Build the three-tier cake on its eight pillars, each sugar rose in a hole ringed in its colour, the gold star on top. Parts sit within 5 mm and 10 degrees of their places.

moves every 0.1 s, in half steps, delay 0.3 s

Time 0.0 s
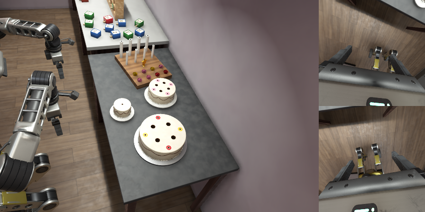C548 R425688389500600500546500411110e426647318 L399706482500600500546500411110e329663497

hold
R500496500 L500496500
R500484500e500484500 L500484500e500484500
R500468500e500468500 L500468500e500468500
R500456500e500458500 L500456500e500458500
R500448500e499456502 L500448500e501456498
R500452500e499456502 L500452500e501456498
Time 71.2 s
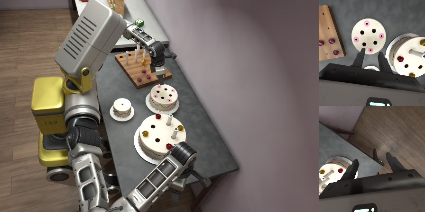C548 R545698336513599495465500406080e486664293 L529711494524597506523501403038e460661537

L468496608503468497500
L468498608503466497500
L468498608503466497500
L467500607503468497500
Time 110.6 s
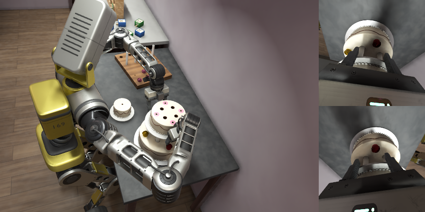C548 R548722403490597522410501456072e528662323 L527722446513597479589499546072e472666512

R494486510 L503490487
R494482510 L503484487
R494482510 L503482487
R490488512 L499486489
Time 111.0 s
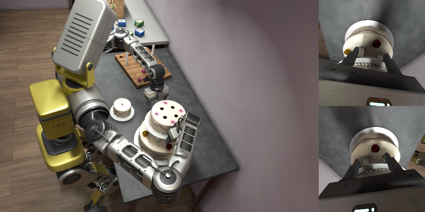C548 R548722403490597522410501456072e528662323 L527722446512597479589499546072e472666512

R489494514 L498492492
R489500514 L498500492
R492508511 L501506488
R493512508 L503510487
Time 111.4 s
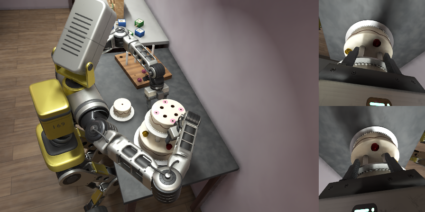C548 R548720403490597523410501456072e528661323 L526721446513597479589498546072e472665512

R493514508 L503512487
L503510487
R493508508
hold
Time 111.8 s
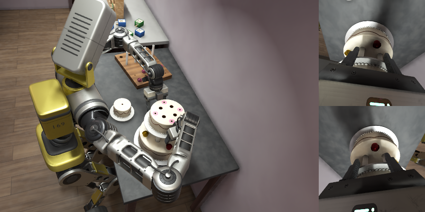C548 R548722404491597523411502455073e528662323 L526723446513597479589498546073e472666513

hold
R493498508 L503492487
R492492506 L503486487
R493488508 L504482489
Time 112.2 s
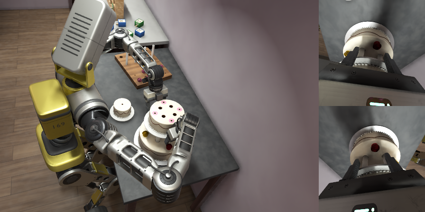C548 R547723404490597524411502455073e528662323 L526724446513597479589498546073e472667513

R493484508 L504480489
R498486510 L507484492
R501494511 L510490493
R498502510 L509500491
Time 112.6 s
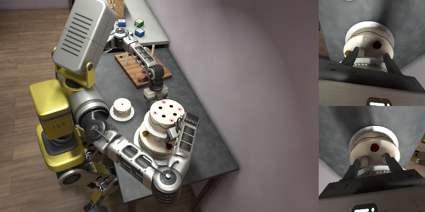C548 R547722404490597523410502455072e528662323 L526722446512597479589499546073e472666513

R496510509 L504506491
R495512507 L504510489
R495512507 L504510489
R495510507 L504506489
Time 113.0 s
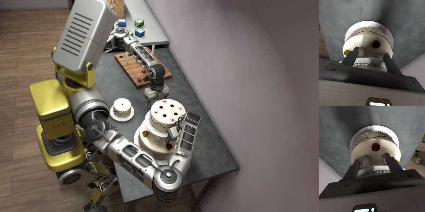C548 R548723404490597523410502455072e529662324 L527723447512597479589499546073e472667512

hold
R496500506
hold
hold
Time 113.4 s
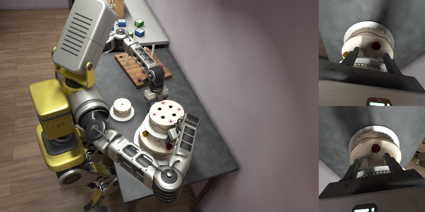C548 R548724404490597523411502454072e529662324 L527726446513597479589498545072e472668512

R496494506 L503488492
R496488506 L503484492
R496482506 L503480492
R496480506 L503478492
R500486504 L506482490
R502494504 L508490489
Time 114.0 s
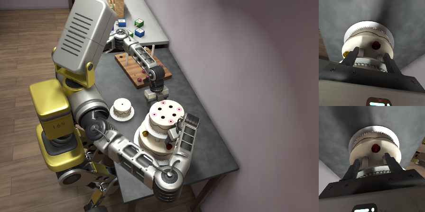C548 R548724404490597523411501454072e529662324 L527724446513597479589498545072e472667512

R500504504 L505502488
R498512505 L504510489
R496518506 L503518492497498499500
R496518506 L503520492
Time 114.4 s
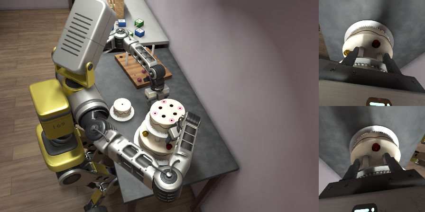C548 R549722404490597523411501454072e529662324 L528723446512597479589498545072e473667512

R494510505 L501514493
hold
R496498506
hold
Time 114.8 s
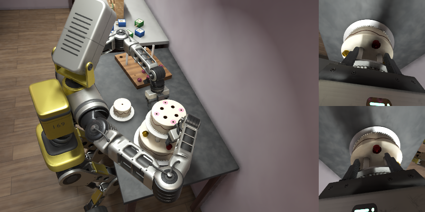C548 R549726404490597524411502455073e529663324 L528726446513597478589499546072e473668512

E498500
E484500
E458501
E424503
E392504
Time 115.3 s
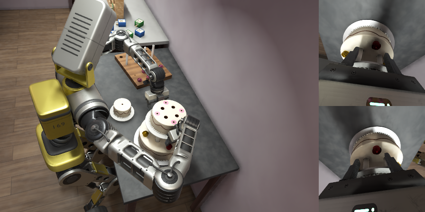C548 R549726404490597524410501456072e529663324 L528727446513597478589499546072e473669512

E367505
E354505
E353505
E364505
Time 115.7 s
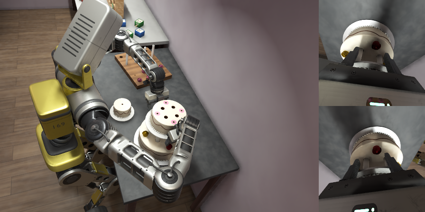C548 R549726404490597524410501456072e529663324 L528727446513597478589499547072e473669512

E387504
E419503
hold
hold
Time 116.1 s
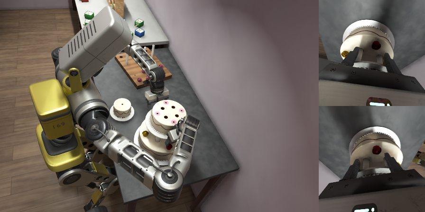C548 R549726404490597524410501456072e529663324 L528727446513597478589499547072e473669512

hold
hold
hold
hold
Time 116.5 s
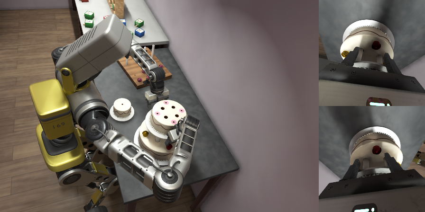C548 R549726404490597524410501456072e529663324 L528727446513597478589499547072e473669512

hold
R496496504500498500500 L500496494498502500500
R496494504500498502500 L500496494498502502500
L500494496498502504500
R496492506500498502500 L500492496
R494492506 L500492496498502500500
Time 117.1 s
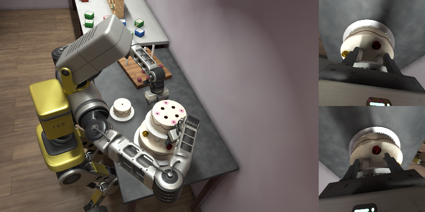C548 R548726404489597523410500456072e529663324 L528727445512597477589500547072e473669512

R492494506502500502500 L500492498498504500500
hold
L502494496500502498500
R496496506502498496500 L502498496500502496500
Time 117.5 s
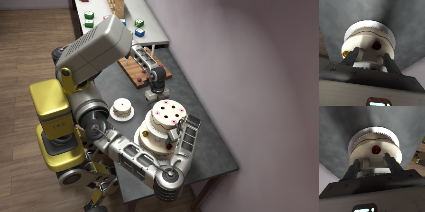C548 R548726404488597523410499456072e530663324 L527726446510597477589502545072e473669512

R496496506502498494500 L502500494500502494500
R496498506502498492500 L502502494500500492500
R498498506504498492500 L502500494500500492500
R498498506504498492500 L504500494500500492500
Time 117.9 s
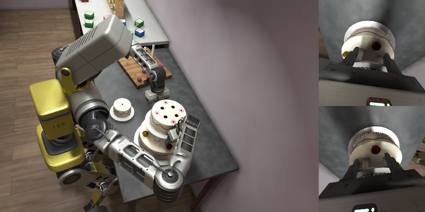C548 R548726404489597523410500456072e529663324 L528727446512597477589500545072e473669512

L504500494500502492500
R496496506502498496500 L502498494500502494500
R496496506
hold
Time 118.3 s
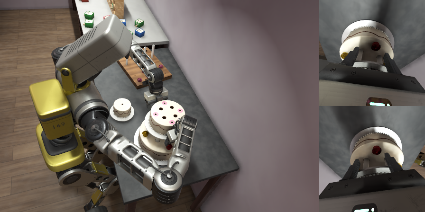C548 R548727404494597524410505456072e529664323 L528728446517596478589495545072e472669513

hold
R496500506 L502498494498500500500
R494504504500500502500 L502500494498500502500
R494506504500500504500 L502502494498502504500
R494504504500500504500 L500502494498502504500
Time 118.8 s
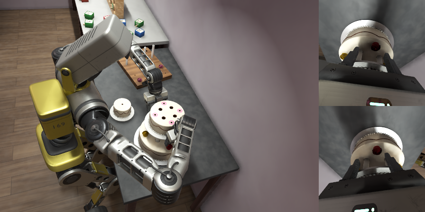C548 R548727404495597524410506456072e529664323 L528728446517596478589494545072e472669513

hold
R496500506
L502500494
hold
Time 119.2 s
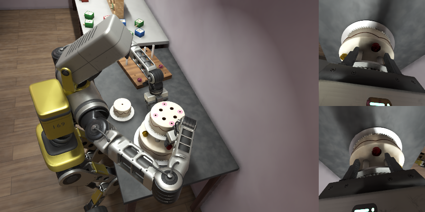C548 R548729404493597523410504457072e529664323 L528730446515596478590497544072e472670513

R496498504500498502512 L500498496498500500513
R500498496 L496498502
R507500486 L491498514
R511500477 L487500525
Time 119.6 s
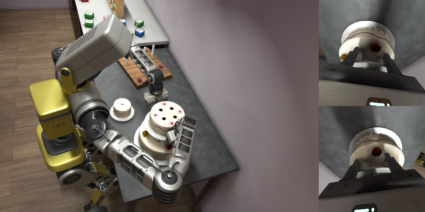C548 R548729404493597523410504457073e529664324 L528730446515596478590497544072e472670513

R511496477 L489496525
R507478486 L493478514
R502458494 L498458504
R500444498 L500444500
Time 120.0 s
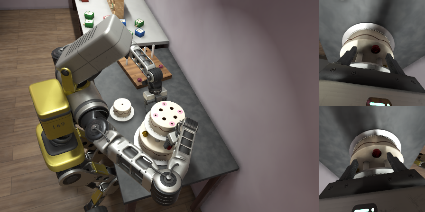C548 R549729401492597523410503456085e527665321 L526729449515596477590497544085e469670516

R500442500 L498442504
R502452498498490496500 L489458523502502500500
R504464492496480494495 L476478547504504500461e467484530
R507468484494474492500 L462498572506510502500e450492545
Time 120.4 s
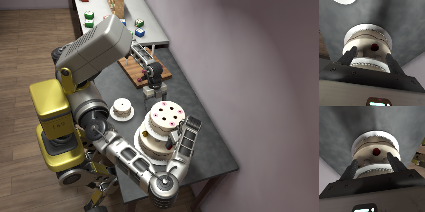C548 R550719399492597523410503456085e526664320 L525720450515596477590497544085e468665517

R509468476492468490500 L452512588510516501500e436496551
R511468471491466488500e496490496 L449522597516522501500e436506545
R512470469491466488500 L451522595520528501500e438502541
R514472467492466490500 L454522588522530501500
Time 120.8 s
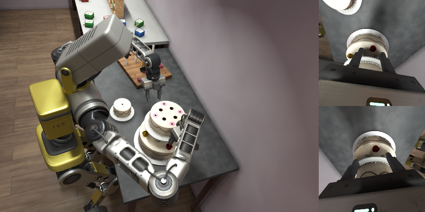C548 R551711397493598519418505443080e526662320 L519717462513597479592496539046e459663525

R514474467492466490500 L458522582522532501500
R516474467491466488500 L462520578522532501500
R516474467491466488500 L462520576522532501500
R516474465492466490500 L464520572522530501500
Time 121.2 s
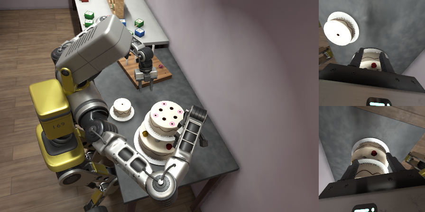C548 R554705390497599512436507424080e524661319 L509721481510599491598491519046e446664533

R516474465491466488500 L464520572522530501500
R514476465489464489500 L466520572522530501500
R514476467489464489500 L464520574522532501500
R516476467492466490500 L464522578522532501500
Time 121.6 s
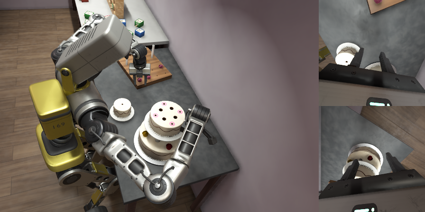C548 R557699383503600506458507410080e523662317 L501726497510599504599491495046e436665537

R516478469492470490500 L460524582522530501500e434506511
R513484475494476492500 L458524586522530501500e424506510
R509488482496482494500 L457526592520528499500e420510504
R503494490498490496500 L455528592516524501500
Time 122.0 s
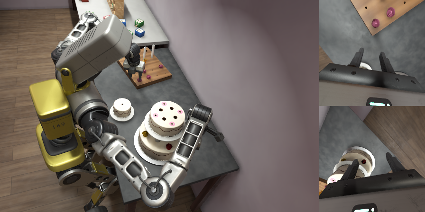C548 R561694375511599500485502401080e521663316 L492731516512597519594495468046e423667540

L454526588512518501500
L464520572508510500500
L472516549504504500500
L487508525
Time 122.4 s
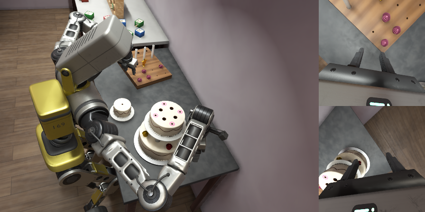C548 R562692373514599500494500400080e520664315 L484736533516595528588499452046e406670540

L497502510
hold
hold
hold
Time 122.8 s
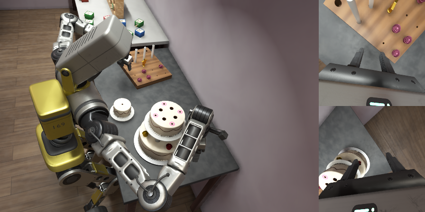C548 R562692373514599500494500400080e520664315 L479739542517594529586500449046e401671539

hold
hold
L502500498
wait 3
B500500495
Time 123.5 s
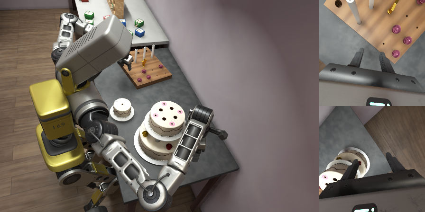C548 R562692373514599499494500400080e520664315 L479739542517594530586500450046e401671539

B500500481
R500500498 B500500463
R500500496 L502498498 B500500450
B500500447
L502500500 B500500455
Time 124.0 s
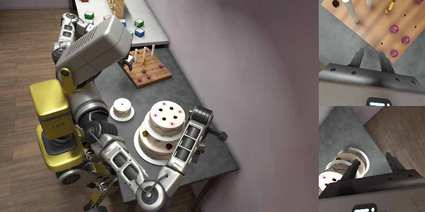C548 R560692368514599499490500400080e515664310 L484739540518594529584500447046e408671541

B500500472
R500500502 L498500502
R501500504 L497500503
hold
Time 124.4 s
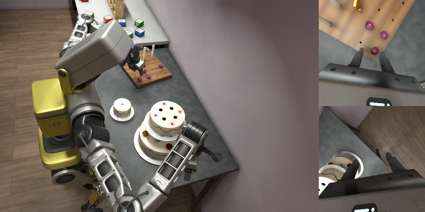C548 R553692350514599497476501403080e501665300 L502739531522594526576500435046e425671543

hold
hold
E501500
E515499
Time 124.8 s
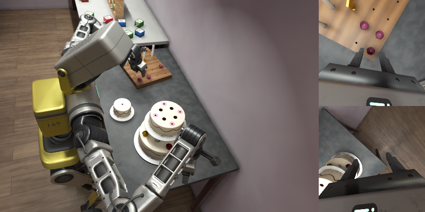C548 R553692350514599497476500403080e501664300 L502739531522594526576500435046e424671543

E541498
E576496
E608495
E631494
E641493
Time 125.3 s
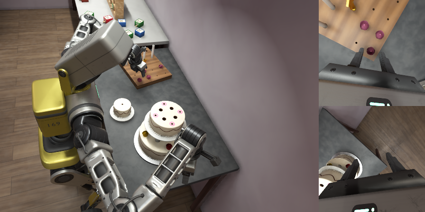C548 R553692350514599497476500403080e501664300 L502739531522594526576500435046e424671543

E637493
E618494
E587496
hold
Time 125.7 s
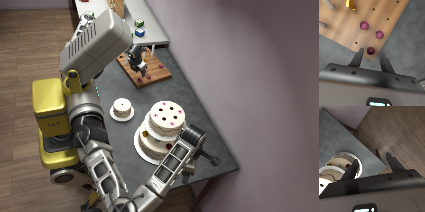C548 R553692350514599497476500403080e501664300 L502739531522594526576500435046e424671543

hold
hold
hold
hold
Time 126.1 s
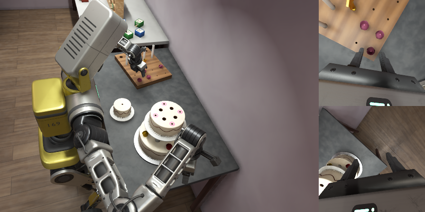C548 R553692350514599497476500403080e501664300 L502739531522594526576500435046e424671543

hold
hold
R500512500 L500510500
R500522500 L500520500
R500526500 L500526500
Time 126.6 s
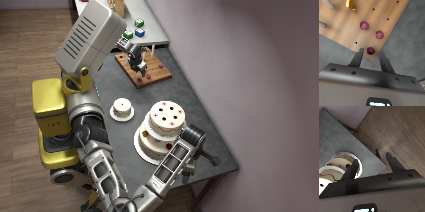C548 R553692350514599497476500403080e501664300 L502739531522594526576500435046e424671543

R500522500 L500524500
R500514500 L500514500
hold
hold
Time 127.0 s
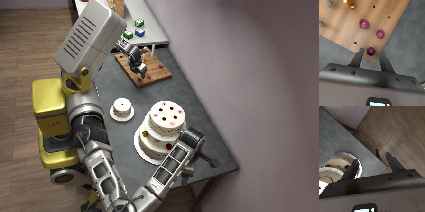C548 R553697350514599497476500403080e501666300 L502743531522594526576500435046e425672543

R500500500
hold
hold
L499500501
hold
L499500501
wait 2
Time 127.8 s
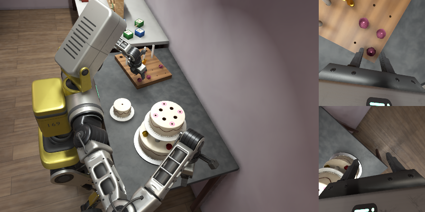C548 R553697350514599497476500403080e500666300 L502744531522594526576500435046e425673543

hold
L500516500
L501532499
L501540499
L501534499
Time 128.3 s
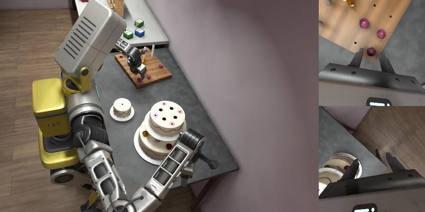C548 R553697350514599497476500403080e500666300 L502745531522594526576500435046e425673543

L500520500
L500508500
hold
hold
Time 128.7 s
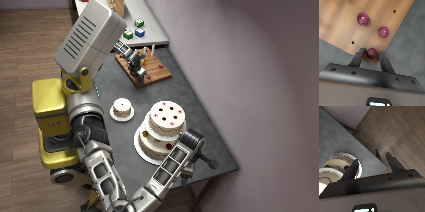C548 R553697350514599497476500403080e500666300 L502752531522594526576500435046e427675543

L500500500500500500480
hold
hold
hold
L500496500
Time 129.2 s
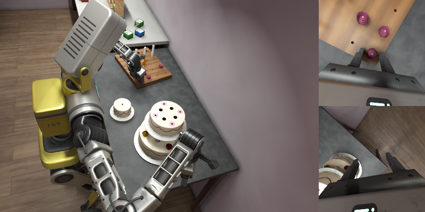C548 R553697350514599497476500403080e500666300 L502752531522594526576500435029e428675543

L500478500
L500458500
L500444500
L501438499
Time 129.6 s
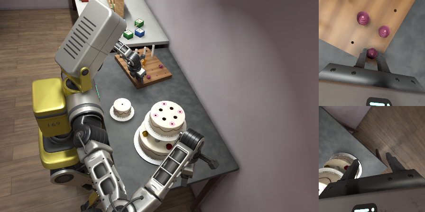C548 R553697350514599497476500403080e500666300 L502750531522594526576500435029e427674543

L508432486500502500500
L515428467500504500500
L528428446500508500500e535472498
L536432432500512500500e552468495
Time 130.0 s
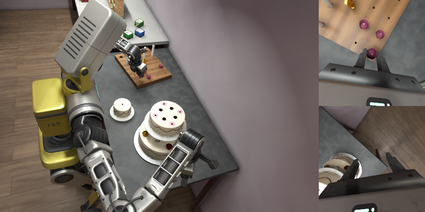C548 R553697350514599497476500403080e500666300 L503737530522594526575500434029e425672543

L540438422500518500500e564464490
L542442418500522500500
L543446413500526500500
L544450412500528500500
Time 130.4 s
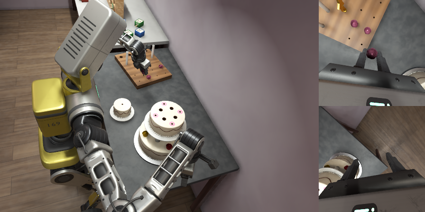C548 R553698350514599497476500403080e500666300 L509723516525594524569500428029e435665542

L544452412500532500500
L544452412500534500500
L546454410500534500500
L546456408500534500500e565466457
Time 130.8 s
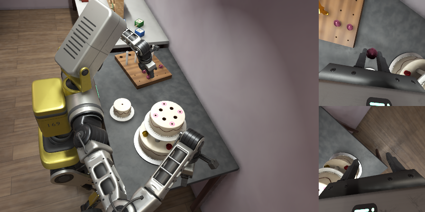C548 R553697350514599497476500403080e500666300 L519712498529594518553500415029e450659537

L546458408499534499500
L546458408499534499500
L544460406499534501500
L544462406500534500500
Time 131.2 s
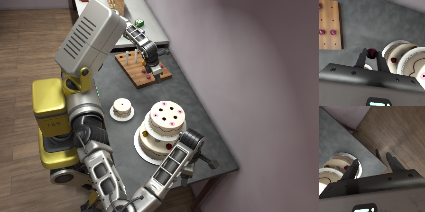C548 R553698350514599497476500403080e500666300 L528702478533594511530501405029e464652528

L546464408499530499500
L546466408499528499500
L546470405500524500500
L546476405500520500500
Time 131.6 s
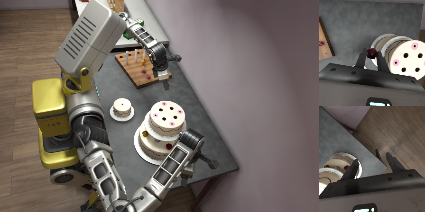C548 R553697350514599497476500403080e500666300 L538694458534594502506500400029e477648515

L546484408499516499500e542488418
L542496415500512497500
L531514437
L518526464500502500500
